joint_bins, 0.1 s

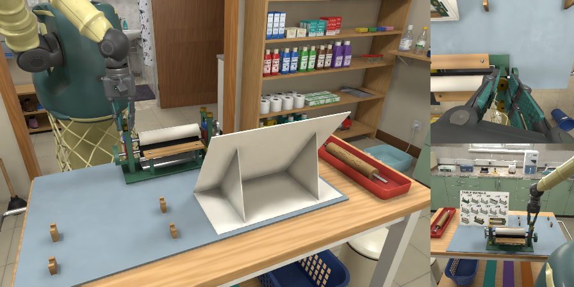R joints 148 14 24 117 -37 -43 78, 641 -111 1067, 1 0 -100, -57 -82 0, 20. Torso joints 664. Base. Camera 1475 -446 1439, -68 57 -46, 64 77 0

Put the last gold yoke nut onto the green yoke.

131 119 121 128 142 131 163 41 128 128 128 128
